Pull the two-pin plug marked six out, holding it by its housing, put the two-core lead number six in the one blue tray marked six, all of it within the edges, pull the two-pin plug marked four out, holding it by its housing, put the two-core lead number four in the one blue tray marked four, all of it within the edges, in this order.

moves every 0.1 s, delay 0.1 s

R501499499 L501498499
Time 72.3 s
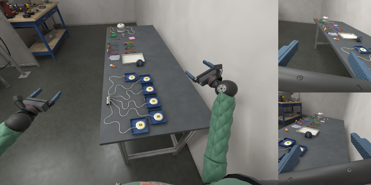C548 R584607399465507593586462535110e586686254 L370630370514508599599507486110e330627194

L501498499
L502498499
L505497500501501499500
L507496502502502498500
L509496503502502498500e499503508
L512495503502503497500e498502509
L515494504503504496500e499503511
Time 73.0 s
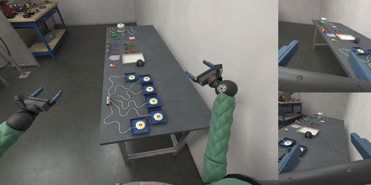C548 R584607399465507593586462535110e586686254 L373629371516505599599504483110e330628196

L517493504503504495500e500504512
L520493505503505495500
L523491505503506495500
L526492505503507494500e500506516
L528491505503509493500e500505518
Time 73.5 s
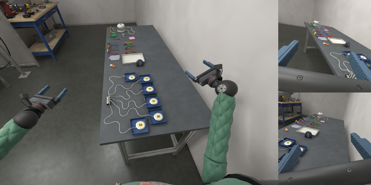C548 R584607398465507593586462535110e586686254 L383626374525498597597497475110e331631201

L531492506503510493500e500506520
L534492505503510493500e501507521
L537492504502511493500
L539492503501513493500
L540493503500514493500
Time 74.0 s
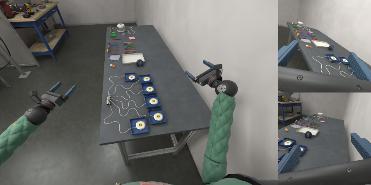C548 R584607398465507593586462535110e586686254 L399623377541490591589486458110e332635211

L543494501499515494500e501506527
L544496500498515495500
L546498499497516495500e502505529
L547499498496517496500e503504530
L548501496494518497500e503504531
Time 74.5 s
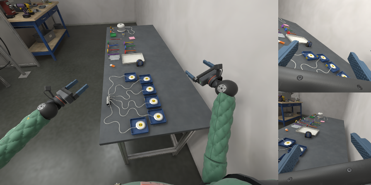C548 R584607398465507593586462535110e586686254 L424622378565488575571474435110e333638224

L548504494492518499500e502502533
L547507493491517500500e502501533
L545508493490517501500e502500534
L543511492489516503500e502499535
L541514491487515505500e502498535
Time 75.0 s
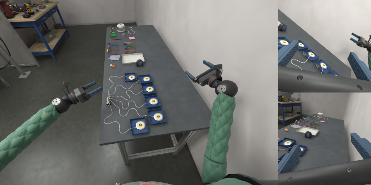C548 R584607398465507593586462535110e586686254 L445626375583497556551463422110e334638239

L539517491486514507500e503497536
L535519492486513509500e504495536
L531521492485511511500e504494536
L527522493484508512500e503492535
L523524494484506514500e503492536
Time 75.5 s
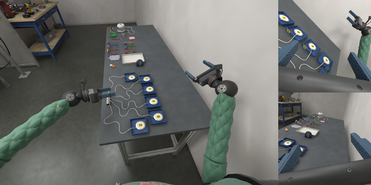C548 R583607398465507593586462535110e586686253 L462636371591521535541449424110e335635256

L518525496485504515500
L513525498486502516500
L509524500486500516500
L505524502487497517500e505487533
L501522505488495518500e504485532
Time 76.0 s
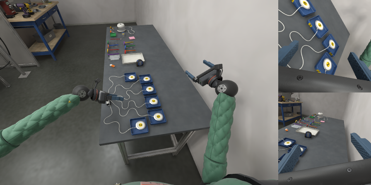C548 R583607398465507593586462535110e586686253 L469651371581555522555443439110e336630271

L497520507490493518500e504484532
L493519509491491518500e504485530
L490516510493490518500e504485528
L487512512494489517500e504484527
L485511513496487516500e504484525
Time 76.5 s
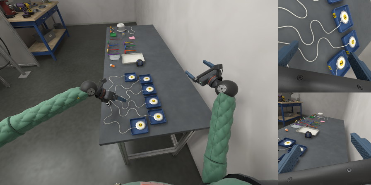C548 R583607398465507593586462535110e586686253 L466660375559578522577455455110e337621285

L484509514497486515500e504484524
L483505515499486514500e505484523
L483503515500486513500e504484521
L482501515502486512500e504485519
L482498515503487512500e504485519
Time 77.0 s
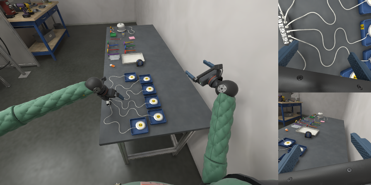C548 R583607397465507593586462535110e586686253 L457664383531590531594475479110e337612294

L483496515503487511500e504486518
L484495514503487509500e505488516
L485494513504488508500e504488514
L486493511505490507500e503489512
L487492510505491506500e503489511
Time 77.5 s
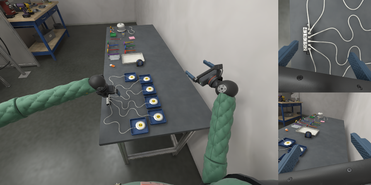C548 R583607397465507593586462535110e586686253 L448663391508591541600492500110e338605301

L488493509504491505500e503491510
L490494508504493504500e504493509
L492494506503494503500e503495507
L494494505503495503500e502496506
L496495503502496502500e503497506
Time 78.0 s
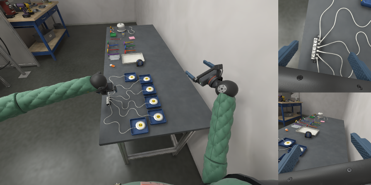C548 R583607397465507593586462535110e586686253 L442660396495588548599498513110e338601304

L498497502
L499498500501499501500
hold
hold
L501498499
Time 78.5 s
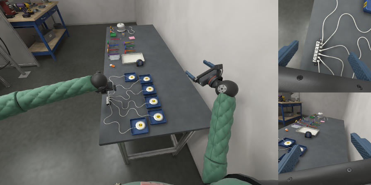C548 R583607397465507593586462535110e586686253 L441659397492587549599500516110e339600304

hold
hold
hold
L501497498
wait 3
L500507500500500500460
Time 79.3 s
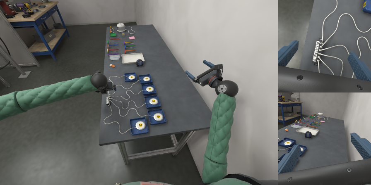C548 R583607397465507593586462535110e586686253 L441659396492587549599500516110e339600304

L499516501500499500460
L498522501500499500460
L498522501500500500460
L498522500500500500460e504508500
L499520501500500500460e504507501
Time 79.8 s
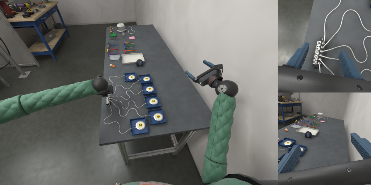C548 R583607397465507593586462535110e586686253 L440670397492587549599500516046e340605303

L500519501501500500469e505508501
L501520499
L500518499500500500500
L500514499
L500510499
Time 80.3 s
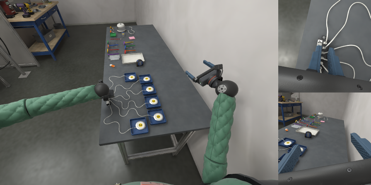C548 R583607397465507593586462535110e585686253 L440680398492587549599500516015e341609302

L500506499
hold
L500500499500500500485
hold
hold
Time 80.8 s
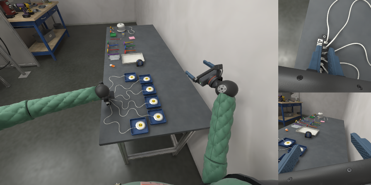C548 R583607397465507593586462535110e585686253 L440681398492587549599500516007e341609302

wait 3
L500498499
L500496499
L500492499
L500486499
L500480499
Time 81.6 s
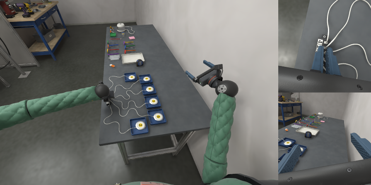C548 R583607397465507593586462535110e586686252 L440678397492587549599500516007e341609302

L500474499
L502469500500501501500e498487507
L505457506499506503500e501479515
L510445513498512506500e504472522
L518437524498516508500e513469532
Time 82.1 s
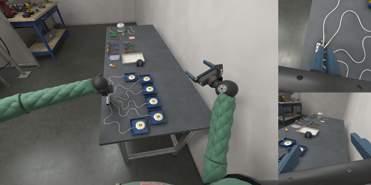C548 R583607397465507593586462535110e586686253 L442658402493587549600506505007e340599307

L526436533498517508500e521468539
L531436537498518508500e528468543
L535437537498518507500e531469542
L537439537498518507500e534469541
L537442539499518507500e536469539
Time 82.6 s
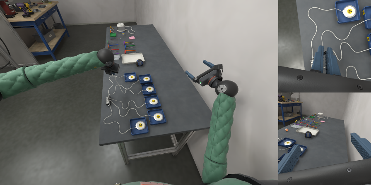C548 R583607397465507593586462535110e585686252 L457629419496588547596517476007e353582326

L537449545500519507500e542471539
L536457552500519507500e547475538
L533469562500519507500e552479537
L527482569501518506500
L520497573503516506500
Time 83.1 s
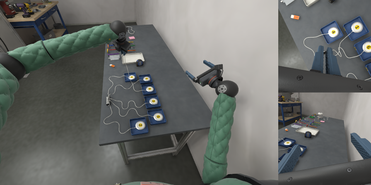C548 R583607397465507594586462535110e585686252 L475610452501589546578528444007e375569344

L516506577506515506500
R499498498 L513514577508514505500
L512518576510513505500
L512522575513513506500
L516523572516514506500
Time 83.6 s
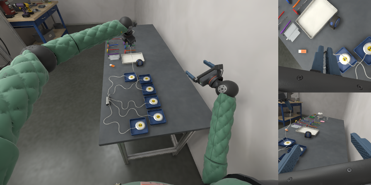C548 R583607397465507593586462535110e585686251 L482617488505583555560542432007e404570355

L526519564518517507500
L538513553519519508500
L550497521514516506500
L559482488506512502500
L560472464499508500500
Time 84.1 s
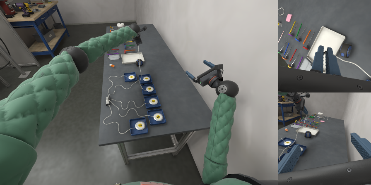C548 R583607396465507593586462535110e584686251 L507619504516570570534562430007e429572358

L557471453494506499500
L555475447492505499500
L554480445491504499500
L537489459493503500500
L514496482
